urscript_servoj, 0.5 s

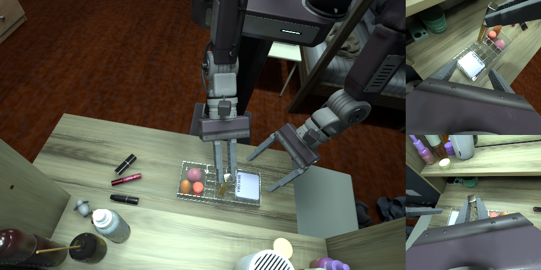R joints -14 58 109 -5 -35 1, 583 -41 147, 71 23 -67, 31 -95 0, 19. L joints 2 64 100 105 32 -156, 527 67 91, 36 -50 -79, -81 -59 0, 90. Torso joints 721. Camera 808 -117 652, -55 1 -83, -14 99 10
servoj([-0.2481, 1.0124, 1.9069, -0.0877, -0.6163, 0.0241]) # right
rq_move(211) # right
servoj([0.0266, 1.1236, 1.7513, 1.8241, 0.5545, -2.7145]) # left
rq_move(46) # left
set_torso([0.721])

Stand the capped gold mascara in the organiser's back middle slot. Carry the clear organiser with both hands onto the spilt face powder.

servoj([-0.2456, 1.0237, 1.9010, -0.0903, -0.6222, 0.0245]) # right
rq_move(253) # right
